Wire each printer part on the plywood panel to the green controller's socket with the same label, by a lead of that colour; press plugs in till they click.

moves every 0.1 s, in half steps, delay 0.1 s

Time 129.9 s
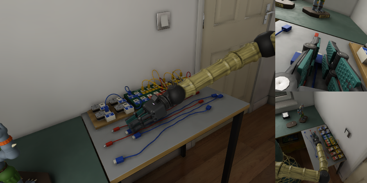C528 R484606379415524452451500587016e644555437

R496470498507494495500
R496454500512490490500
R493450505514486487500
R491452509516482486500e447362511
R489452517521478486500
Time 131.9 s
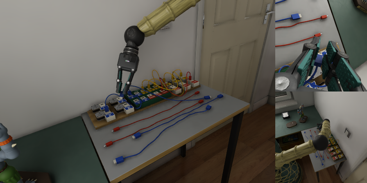C528 R477577401470584455405472512016e602475426

R497506532531476500500e472472477
R497508532532476498500e472472475
R495512531532476498500
R493514535534478499500
R494514533535480498500
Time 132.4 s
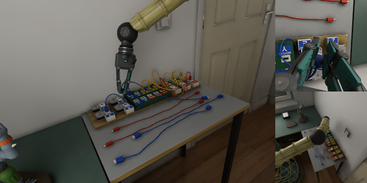C528 R476579410479594474405474481016e595469420

R494518533536480496500
R493524535536482496500
R491532536536484496500
R486548536537486494500e434490453
R480568539537490494500e420508450
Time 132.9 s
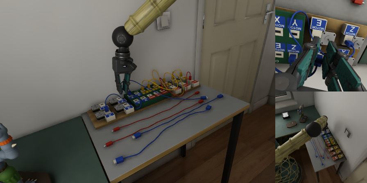C528 R474585420485599501410487458016e583462410

R477562540528494494500
R476536542517496497500
R485510530507498499500
R494504512
hold
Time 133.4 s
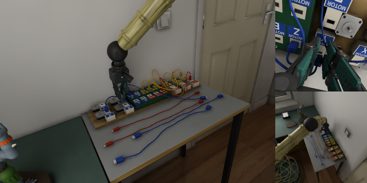C528 R469596431488597521413500451016e569466403

hold
hold
hold
R501506498
R501516498
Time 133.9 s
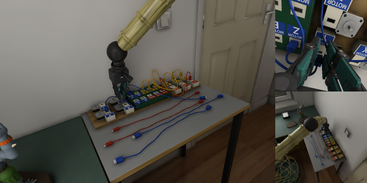C528 R469597430488597521413500451016e569466402

R500522500
R500522500
R500526500496500498500
R500532500
R500526500495500497500
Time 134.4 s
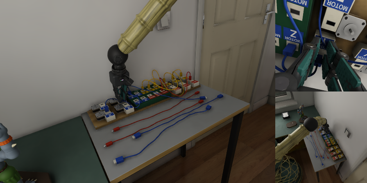C528 R469600430488597521413500451016e567468402

R502524501
R502514501498500499500e503510508
R502506501502500501500e502500501
R500502500
hold
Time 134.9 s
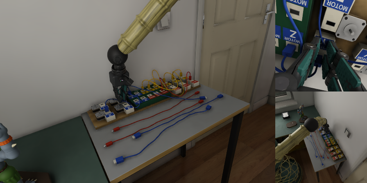C528 R469600430488597521413500451016e568468403

hold
R500502500502500501510
R500502500502500501509
hold
hold
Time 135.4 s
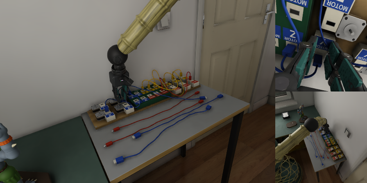C528 R469600430488597521413500451025e568469403

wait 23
R500500500
hold
hold
hold
hold
hold
hold
hold
hold
hold
hold
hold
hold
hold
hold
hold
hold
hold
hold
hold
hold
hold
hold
R500496500
R502474496498498495500
R504448493496496489500
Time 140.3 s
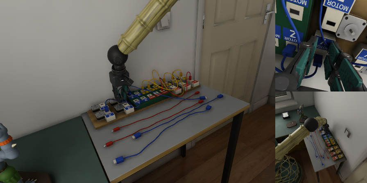C528 R469599430489597521413501451025e568468402

R505418489494494486500e520474501
R510400485492492480500e522470500
R515396474490490475500e519468494
R524404458489488474500
R535426435488486471500
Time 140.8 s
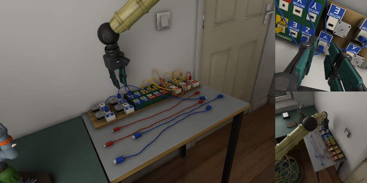C528 R472576425504599514418511445025e573461402

R548450419486484470500e505470482
R561478416484482469500e507480490
R574496430484480469500e512488499
R590512451484480469500e519498512
R600518475484480469500e525504522
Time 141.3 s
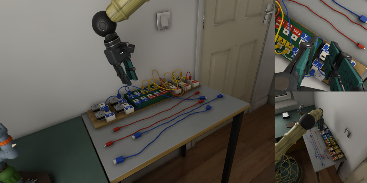C528 R490568406530595504434524428025e577453399

R607524496482480469500e529510531
R609526511481478470503e532514534
R607528519483480471503e532518534
R609530524483480471500e533518532
R608530530484480474500e531520532
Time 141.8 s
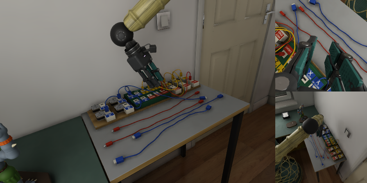C528 R515574408551586499454526415028e584455406

R604530533484480474500e531520532
R605530536484482474500e528522530
R604532535486482475500e527522527
R604532535487482473500e525524526
R602532534485482472500e519526525
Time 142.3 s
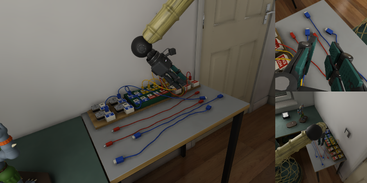C528 R546582418571570498477521405028e594461415

R595534535485482472500e511530523
R587540533486480470500e501538521
R568542530484482469500
R547546526483482467500
R525548522486482466500e421550484
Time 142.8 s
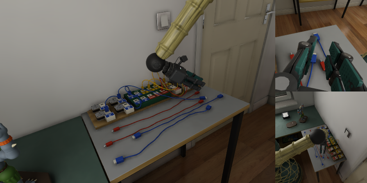C528 R566592426587549502497509400028e593472420

R507550517488482467500e390544460
R496540512489486472500e394538453
R495532509493492478500e430540471
R497518505496494489500
hold
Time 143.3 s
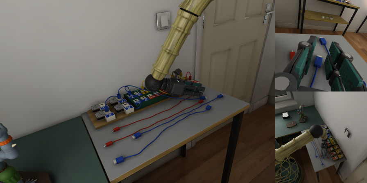C528 R566602429595530507507500400028e573481413

hold
R501500498500500500500
hold
hold
R500500500
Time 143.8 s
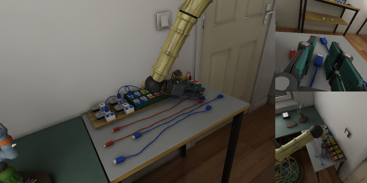C528 R566602429595529508508500400028e572482413

R502500501
hold
hold
hold
R490506502500500500495e485504490
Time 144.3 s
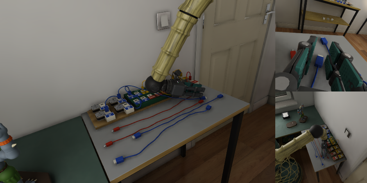C528 R567602430595529508508500400028e572482413

R485512503e472510484
R487518503e471512483
R496518500e474510485
R500514500
R499508497
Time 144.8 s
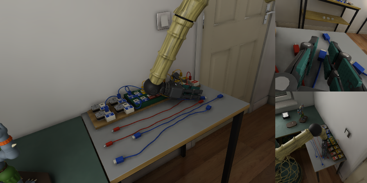C528 R564606430595529508508500400023e566484409

R500504491
R501502485
R501500485
R500498487
hold
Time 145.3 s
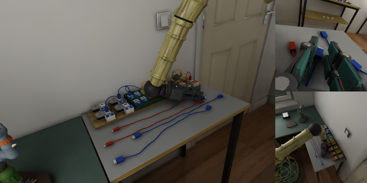C528 R565607427595529508508500400023e565484408

R501500498
R504500506
R508500511
R512500508
R515500501
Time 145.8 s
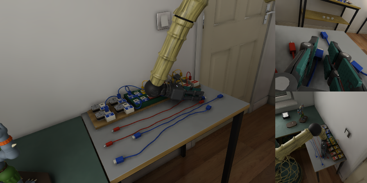C528 R566607428595529508508500400023e566484409

R514498498
R512498499
R506500501
hold
hold
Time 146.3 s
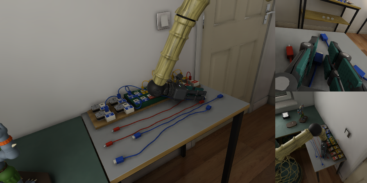C528 R568607428595529508508500400023e567483409

hold
hold
hold
R498498499
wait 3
R501500498500500500477
hold
R500498500
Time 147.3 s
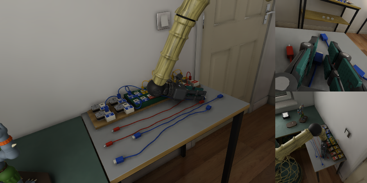C528 R568607428595529508508500400020e567483409

hold
R500490500504500502500
R502476496506500505500
R495462493511500514500e522446493
R481458488518502522500e525432486
